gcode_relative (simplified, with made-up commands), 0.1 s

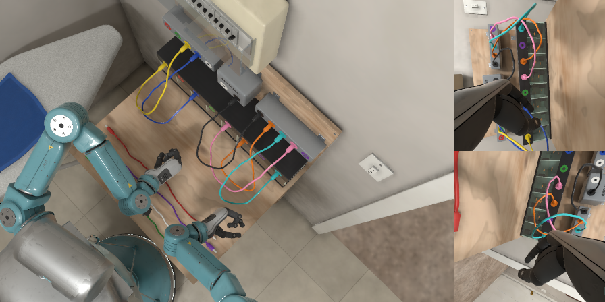R 509 -215 119, 31 -76 -57, 91 41 -6, 7, tips 15 31 124, 16 62 125, 6 44 74. L 514 106 138, 39 64 -66, -90 41 -14, 8, tips 15 -31 124, 15 -63 125, 6 -44 74. Base. Camera 419 -250 1486, 17 17 -97, 71 -71 0

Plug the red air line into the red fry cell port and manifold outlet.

T1 G91 G1 X0.0 Y-2.0 Z-9.3 A0.9 B-0.9 C-4.0 S6.8
T2 G91 G1 X-1.0 Y14.7 Z-11.9 A0.4 B0.4 C3.8 S7.7
